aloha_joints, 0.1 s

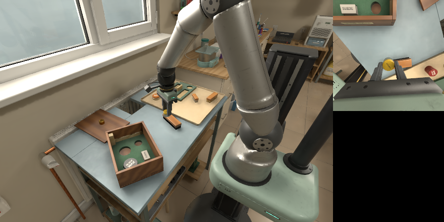R joints 71 21 -34 124 18 40 -92, -39 -398 125, 0 0 -100, -43 -90 0, 32. Torso joints 489. Base. Camera 515 -13 625, -66 -46 -60, -57 82 -1
[1.246, 0.375, -0.597, 2.157, 0.317, 0.699, -1.608, 0.29, 0.489, 0.000, 0.000, 0.000]

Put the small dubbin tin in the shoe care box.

[1.115, 0.370, -0.609, 2.124, 0.308, 0.735, -1.488, 0.21, 0.488, 0.000, 0.000, 0.000]
